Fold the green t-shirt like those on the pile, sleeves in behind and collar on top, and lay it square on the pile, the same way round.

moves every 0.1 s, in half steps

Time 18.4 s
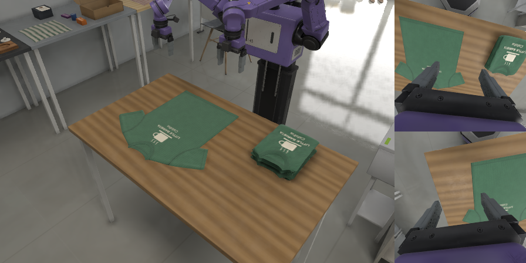C541 R454679607500600500576500435094e481616686 L530662533500600500576500435094e606594567

R500500500500500500496
R512502500
R528504499500498500497
R549508499500496500500
R563510497500496500496
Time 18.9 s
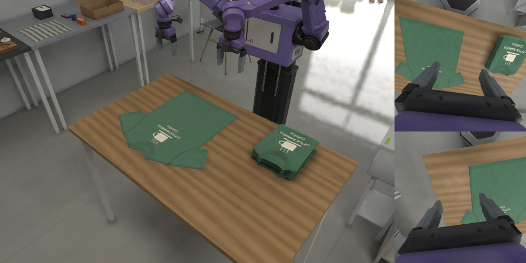C541 R460680607500600500577500436082e481616687 L530662533500600500576500435094e606594567

R575512499500494500500
R583514499500494500496e507494510
R592516498500494500500e506494506
R596518497499494498496
R600518497499492498500
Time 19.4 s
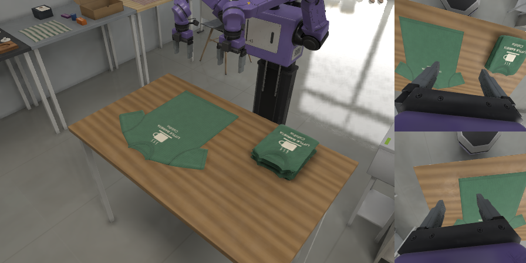C541 R478683606499600500579501439075e483614689 L530662533500600500576500435094e606594567

R603518497501492497497
R605518496502492499500e512478478
R602518496500492500496e511478474
R599518495499492498500e512478471
R596516497499494498496e515476469
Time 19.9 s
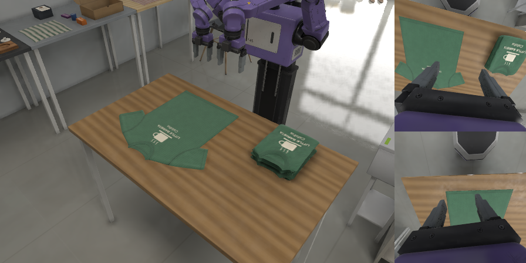C541 R503688606499600500583501445068e486608684 L530662533500600500576500435094e606594567

R589516497501494497500e516478466
R580514498501494497496e517478463
R569512496e516482466
R558510498499496498500e514484470
R539506498e510490479
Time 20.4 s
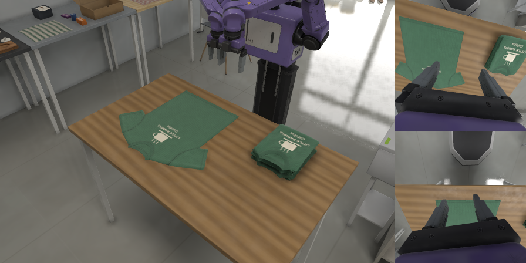C541 R522691605500600500586500448060e491603676 L530662533500600500576500435094e606594567

R519502500e503496491
hold
hold
R500500500
B504500500
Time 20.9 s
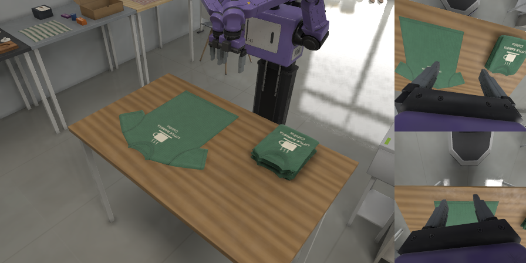C541 R523692605500600500586500449060e491602675 L530662533500600500576500435094e606594567

B515500500
B530500500
B543500500
B553500500
B558500500
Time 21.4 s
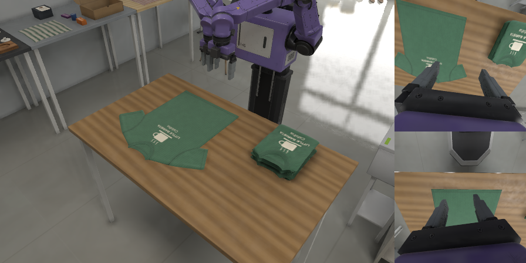C541 R510692589500600500586500449060e480602661 L517662517500600500576500435094e595594553

B559500500
B555500500
B547500500
B535500500
B522500500
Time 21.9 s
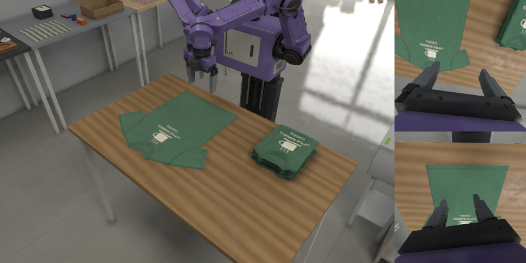C541 R493692570501600500586500449060e462602641 L500663498500600500576500435094e577594533

hold
hold
hold
hold
hold
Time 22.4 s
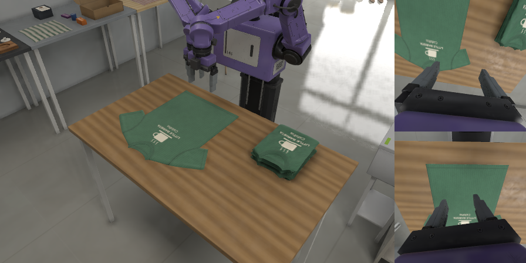C541 R493691570500600500586500449060e461602639 L500662498500600500576500435094e576594531

hold
B500500496
B500500487
B500500474
L497500502 B500500462
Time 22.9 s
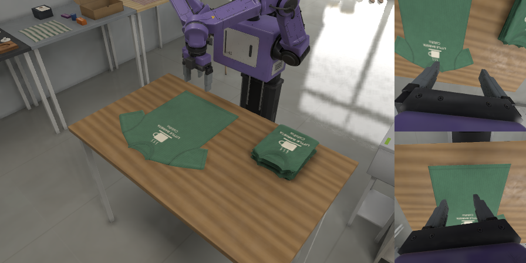C541 R491692574500600500583500444060e462602643 L495662501500600500572500431094e573594531

R497500502 B500500451
L497500502 B500500442
L499498503 B500500434
B500500429
R501500502 B500500425
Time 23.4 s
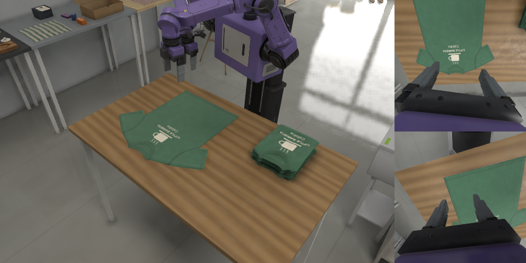C541 R484692593500600500568500426060e472602666 L470662522500600500554500416094e555594532

B500500423
B500500422
L501500502 B500500424
B500500428
B500500433
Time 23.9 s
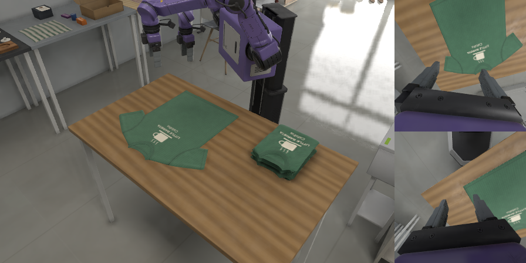C541 R483692617500600500544500410060e491602691 L450662553500600500528500404094e533594539

B500500441
B500500450
L501500497 B500500461
B500500472
R501500497 B500500484
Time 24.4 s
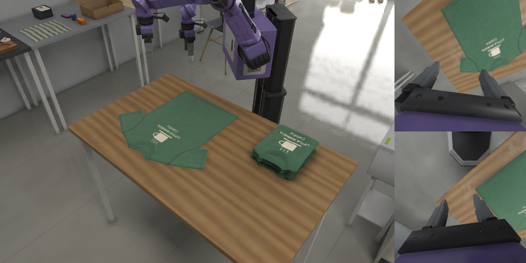C541 R485692630500600500530500405060e507602703 L442662572500600500514500401094e521594546

R500500496 L501500494
hold
hold
hold
hold
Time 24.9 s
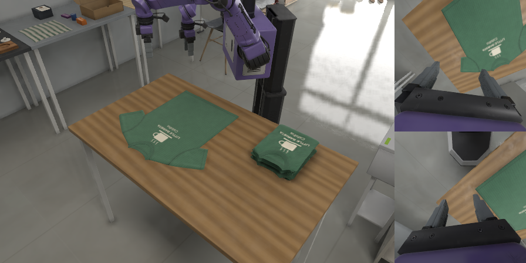C541 R485692630500600500529500404060e507602704 L442662572500600500513500401094e521594546

R501502497500498500500 L497506492500510500500
R502504492 L495514482500518500497
R503506486500496500500 L493522474500524500500
R504506483500496500500 L491524472500526500500
R504506483500494500500 L491524472500528500500
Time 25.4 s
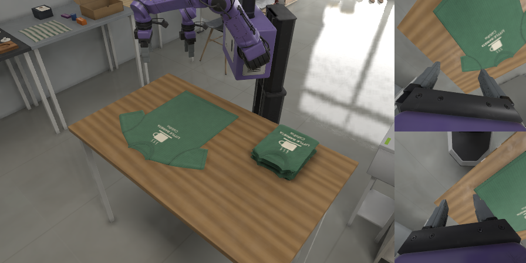C541 R485693628500600500532500405060e506602701 L441666567500600500496500400091e519595543

R504508483500494500500 L493522474500530500497
R502510482500494500500 L493524474500530500500
R504510481500494500500 L490526470500532500500
R505510478500492500500 L489528469500532500500
R505512478500492500500 L489528469500532500497
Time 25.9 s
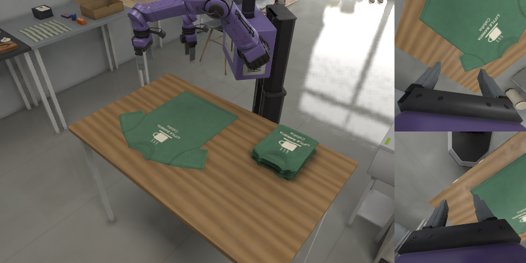C541 R486695623500600500537500407060e503601696 L438672561500600500471501404085e516598536

R505514478500492500500 L490528470498534501500
R505514478498492501500 L490530470498534501500
R505516478498492501500 L489530469500536500500
R505516478500492500500e480508477 L489532469500536500497
R505518475500492500500 L488532467500536500500
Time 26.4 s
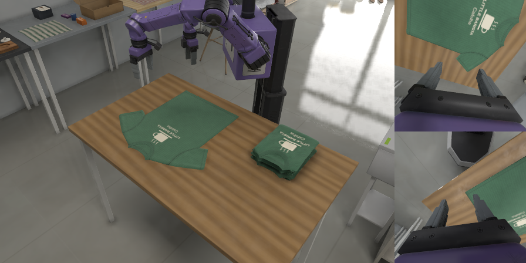C541 R487698618500600500543500410060e499601690 L436679554500600500446500416082e513602529

R505518475500490500500 L488534467500536500500
R504518476500490500500 L488532467500536500500
R504518476500490500500 L489534469500536500497
R504520476500490500500 L489534469500538500500
R504522476498490501500 L488536467500538500500
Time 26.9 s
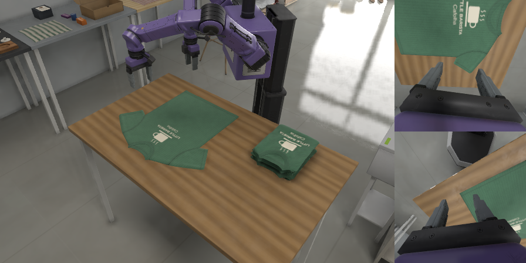C541 R488704612500600501551500414060e495603683 L433688545501600500421501438079e510608523

R505522478498490501500 L487536468498538501500
R505522478500490500500 L487536468499538503497e488530470
R505522478500490500500 L488536470501538502500e489532469
R505522478500490500500 L488536470500538500500e489534472
R505524478500490500500 L488538470500538500500
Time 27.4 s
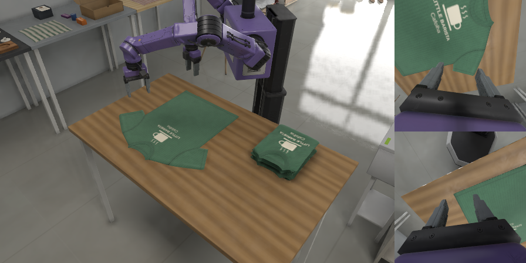C541 R489709606500600500558500418060e491605675 L430696538500600500406500466076e507615516

R504524481500492500500 L488538470500536500496
R502524482498492501500e483518478 L488538470500536500500
R502524482498492501500e483518480 L489536472500536500500
R504524483499492498500e485518477 L487536473498536501500
R504524483499492498500e488514474 L487538473499536503497
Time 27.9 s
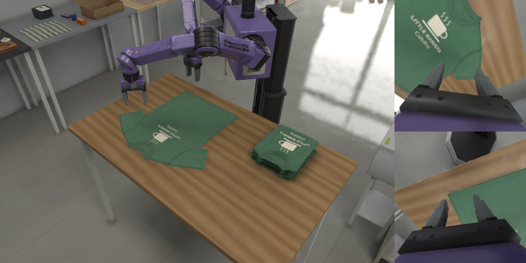C541 R490714602500600500563500422060e488609669 L427705532501600500400501493072e504623512

R504524483500492500500e490514473 L487538473501536502500
R504526483500492500500 L488536474500536500500
R504526483500492500500 L488536474500534500500
R501526487500492500500 L488538474500532500497
R502524489500494500500 L489538476500532500500
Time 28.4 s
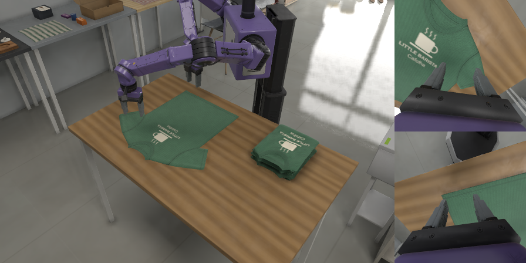C541 R491721598500600500568500427060e485612663 L424715525500600500403500525066e502631509

R501524487498494501500 L489536476498532501500
R501522487498494501500 L490534478498532501500
R502522489500494500500 L489534479500532500497
R503520491500494500500 L490534480500530500500
R502520492 L489532479501528502500
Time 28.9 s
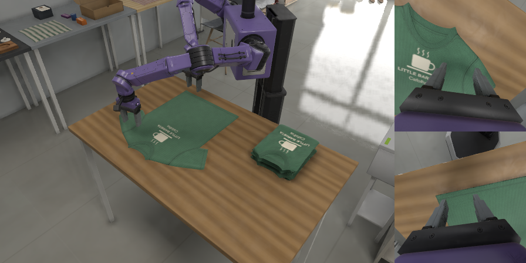C541 R491726596500600500571500430060e484615658 L422722520501600500412501547063e499639509

R500518493500496500500e491516489 L490530480501528502500
R500516493500496500500 L491530482500526500497
R501514494500496500500 L492530484500526500500
R502512496 L491528487498524501500
R501508497500498500500 L495516489
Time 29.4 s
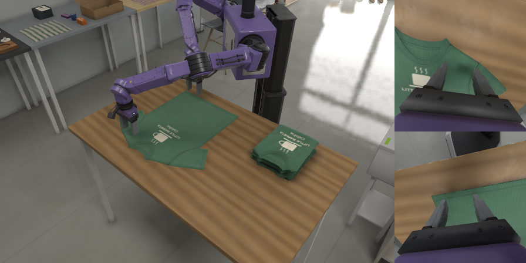C541 R491730594500600500573500432060e482618655 L419730515500600500425500567060e497645509

L497506495500506500500
L499500498
L501500502500500500500
hold
hold
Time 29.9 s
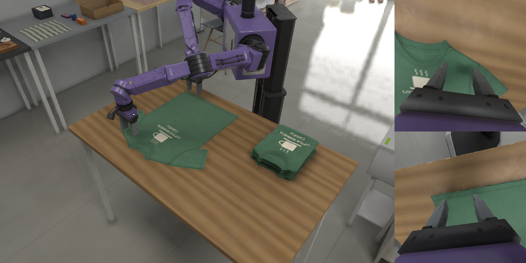C541 R491730594500600500574500432060e482619655 L419730515500600500426500567060e497646509

hold
R500504500 L500504500
R500510500 L499510498
R500514500 L499516498
R500518500 L499518498
R500520500 L499520498
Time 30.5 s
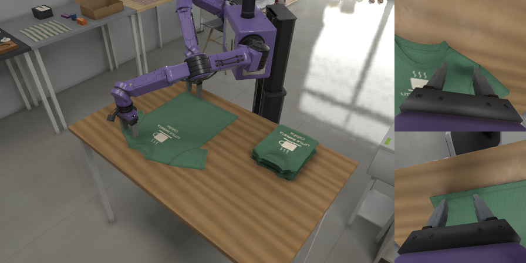C541 R491733594500600500574500432060e482620654 L419733515500600500426500567060e497647510

R500522500 L499520498
R500522500 L499522498
R500520500 L499520498
R500516500 L499518498
R500514500e496510498 L502514499
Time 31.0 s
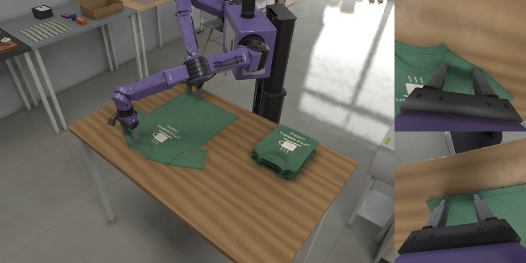C541 R491738594500600500574500432060e481622651 L418738514500600500426500567060e496651511

Re496508500
hold
hold
hold
R500504500500500500494 L500502500500500500494
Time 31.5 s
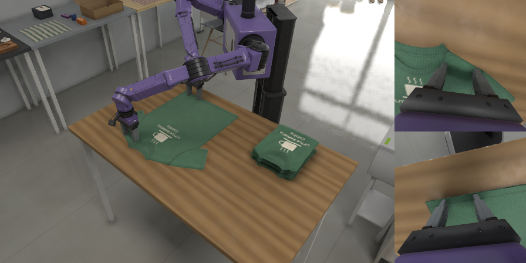C541 R491738594500600500574500432060e480623651 L419739514500600500426500567058e496651510

hold
hold
hold
R498504501500500500494 L500504500500500500494
hold
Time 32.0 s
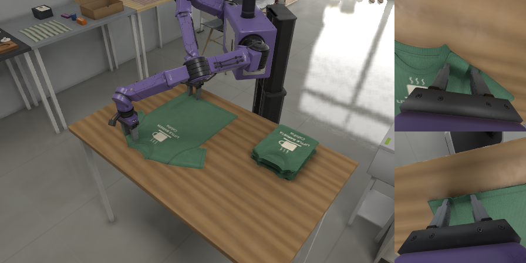C541 R491739594500600500574500432048e481623651 L419739514500600500426500567048e496651510

hold
R500504500500500500494 L497502499500500500494
hold
hold
L500504500
R500504500500498500494 L500504500500500500494
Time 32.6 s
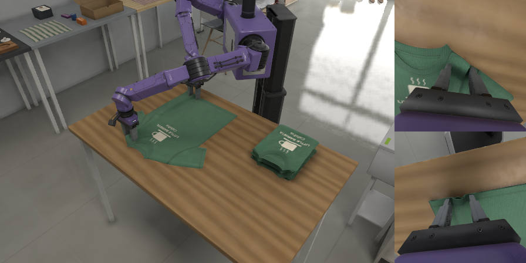C541 R491738594500600500574500432042e481623651 L419738514500600500426500567042e496651511

hold
R498504501500500500500
hold
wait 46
R500504500500500500493 L500502500500500500494
hold
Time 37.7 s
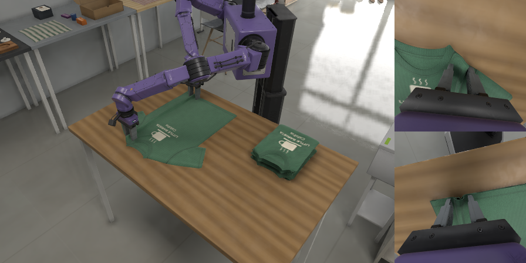C541 R491738594500600500574500432033e481623651 L419738514500600500426500567031e496651510

hold
hold
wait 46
R498504501500500500494 L500504500502500499493
hold
hold
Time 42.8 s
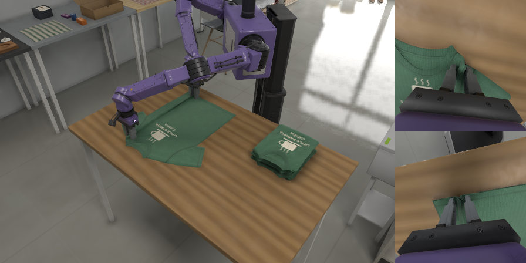C541 R491738594500600500574500432024e481623651 L419739514500600500426500567024e496651510

hold
R500504500500500500494 L498502501500500500494
hold
R501504502500498500494 L498504501500500500494
hold
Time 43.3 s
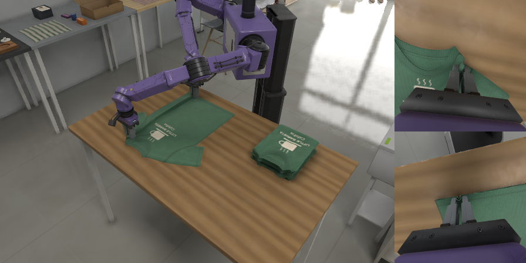C541 R491738594500600500574500432012e481623651 L419738514500600500426500567012e496651510

hold
hold
R500504500502500499496 L499504498500500500496
hold
R500504500500500500497
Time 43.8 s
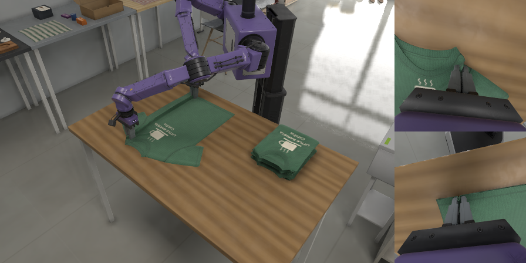C541 R491738594500600500574500433005e481623651 L419738514500600500426500567008e496651510

hold
R500504500500500500503
hold
R500504500500500500495 L500504500500500500495
hold
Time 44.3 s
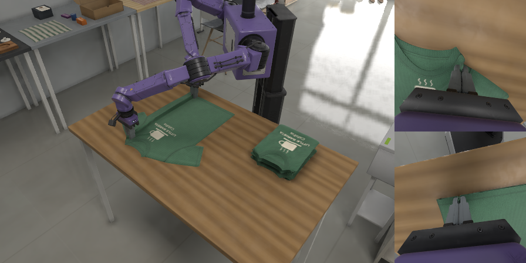C541 R491738594500600500574500433004e481623651 L419738514500600500426500567004e496651510

hold
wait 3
R502496499 L502496496
R505490497 L506488494
R507482493 L507482493
R509476492 L510476493e511488483
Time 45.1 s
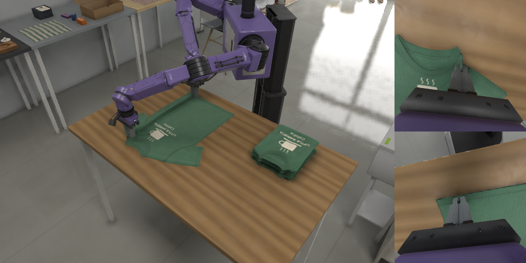C541 R492737593500600500574500433004e481622651 L420737513500600500426500567004e497649509

R509472492 L510472493
R508472495 L508472495
R507470493 L507470493
R507470493 L508468495
R507466493e503488512 L508466495
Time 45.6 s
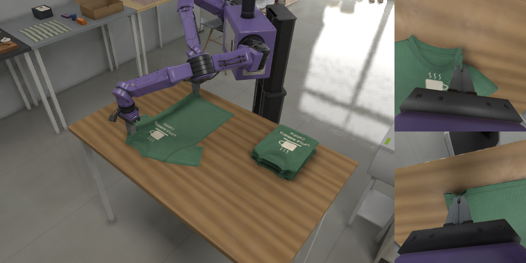C541 R494730591500600500574500433004e483618652 L422730512500600500426500567004e500645505

R507464493 L508464495
R507462496 L508462495
R505462497 L508460495
R503460501502498499500 L508458495500498500500
R499458503502496499500 L509458496500496500500
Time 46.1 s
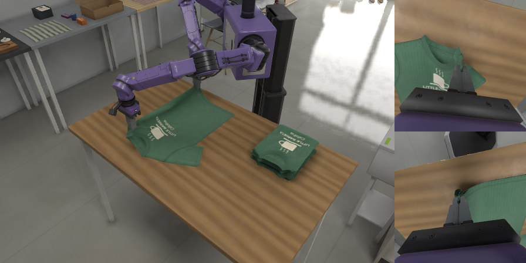C541 R495721590500600500574500433004e485614655 L424721510500600500426500567004e503639503

R494456509500494500500 L509456496500494500500
R492456513500494500500e502488537 L511454495499492498500
R489454517500492500500 L511454495500490500500
R486454519501490502500 L512454497500490500500
R481452522501488502500 L512452497501490502500
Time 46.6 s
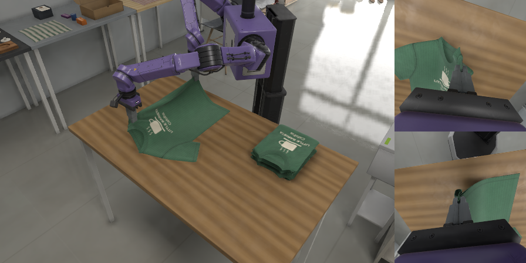C541 R493710593499600500578500438004e486610664 L426710509499600500422499562004e507633501

R479452523504488502500 L515450497501488502500e523480485
R477450527504488502500 L516450499504488502500
R474450529503486505500 L517450501504486502500
R470450531503486505500e509494547 L516448499503486505500
R469448532504484507500 L516448502503484505500
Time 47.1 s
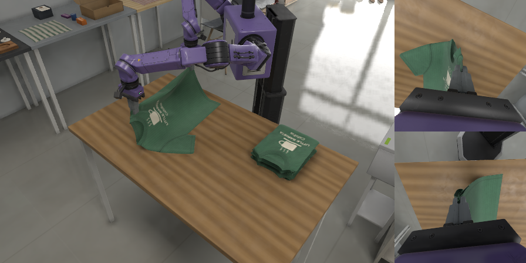C541 R487698599497600502584504446004e489607675 L430698509497600502416496554004e513628497

R465448535504484507500 L517448504504484507500
R462448534504482507500 L518448505504482507500
R461448535505482508500 L519448504504482507500
R460448533505482508500 L520448506504482507500
R458448534505482508500e513500539 L520448509503482508500
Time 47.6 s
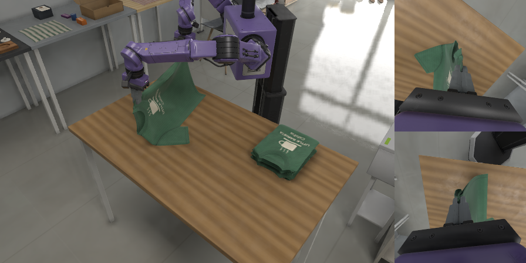C541 R478685608490599504591510459004e493605685 L434686510490599505409489541004e522622494

R456450535504482509500e511504538 L519448511504482509500
R455450537505482511500e511504538 L519448511504482509500
R454450535505482511500 L520448513504482509500
R452450533505482511500 L520448513504482509500
R452450533502482511500 L520450516504480509500
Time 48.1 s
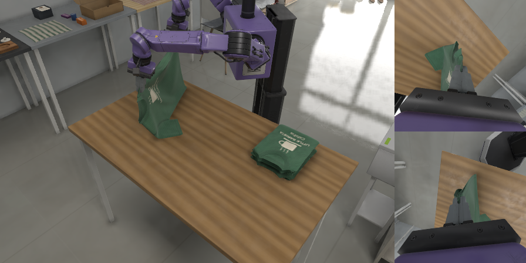C541 R467673616482598505595519474004e495606694 L439673513481598505406480526004e531617492

R452450533502482511500 L518452517501480509500
R451452532503482512500 L517452520501482509500
R453454530503482512500 L517452520502482511500e529488498
R452454529502482511500 L517454520502482511500e527490497
R454454528502482511500 L515456519502484511500e524488501
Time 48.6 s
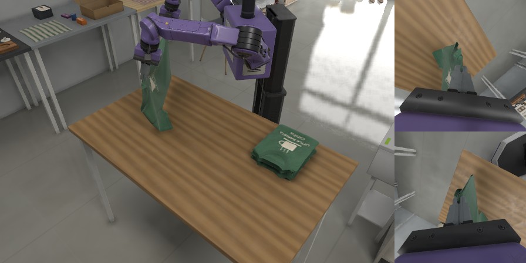C541 R457663623474596503596527487004e498608701 L443663517473596503405473512004e539614492

R455458527502484511500 L514456522501484509500e519492500
R455460527502484511500 L512458523501484509500e515498497
R456460524499486510500 L512458523501486509500e510504493
R459460522499486510500 L511460521501486509500e507504496
R461462521499488510500 L510462520500486507500e502504496
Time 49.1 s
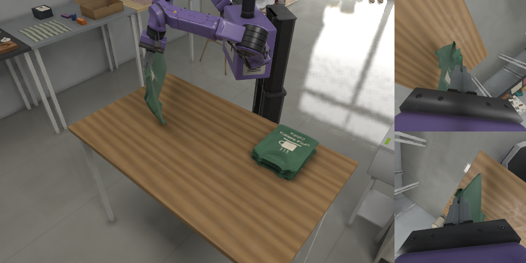C541 R445652629465594499594535501004e498611706 L446652522465594500406465499004e542613491

R464464518501488509500 L509466521500488507500e499504498
R466466517500488507500 L506468520500490507500e496504498
R469470518500490507500 L503470519499490506500e493502500
R472472516499492506500 L502470518499492506500e493496504
R475472514500494504500 L501472516499492506500e495492508
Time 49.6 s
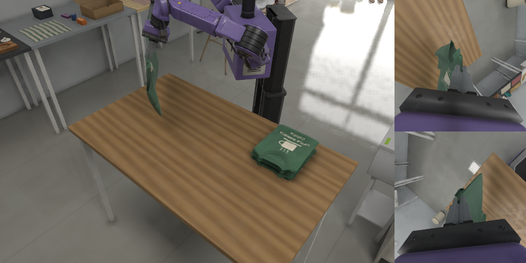C541 R437644633460592496591540509004e498613708 L447644527460592496409460491004e541613491

R479474511500494504500 L500474514e495492508
R483476511 L497476514499496503500e490496507
R487480509499498503500 L495482510e489498505
R492488505
L499496503
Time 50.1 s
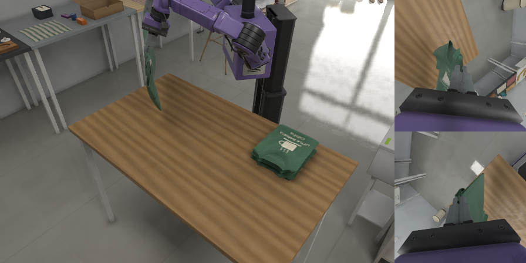C541 R433639636458591495590542511004e498613707 L447639530458591494410458489004e540612492

L500498500
hold
hold
hold
hold
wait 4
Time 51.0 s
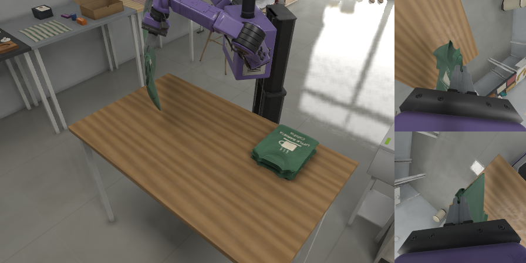C541 R433639636458591495590542511004e498613707 L447639530458591494410458489004e539612492

hold
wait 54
B498500506
B495500518
B491500532
R505498497501498502500 L507498496501498502500 B488500544
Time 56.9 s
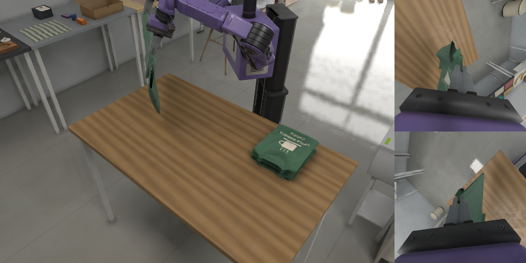C541 R433639630459591492589542516004e495613704 L452639525459591492411458484004e547612492

B485499554
R502498496 B483499563
B481499569
L503498501 B480499573
B479498577
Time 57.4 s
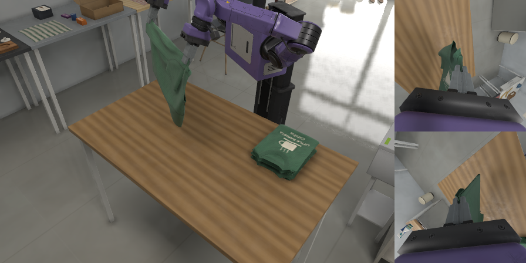C541 R443639596462591482582542539004e484613687 L490639499462591482418458461004e585612492

R503498501 B479498577
B479498574
B480499569
B482499564
B484499556
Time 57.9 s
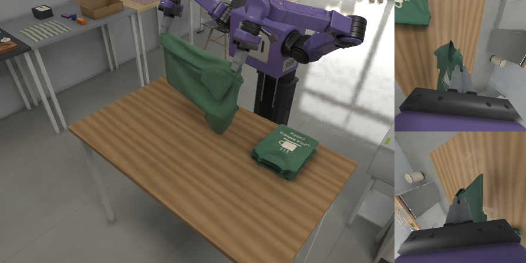C541 R463639566468590472568543559004e478613664 L533639486468590472432457440004e628612504

B487499547
R498500501 L497500499 B491499535
R497500502 B494500522
L493502500 B497500509
R493502504
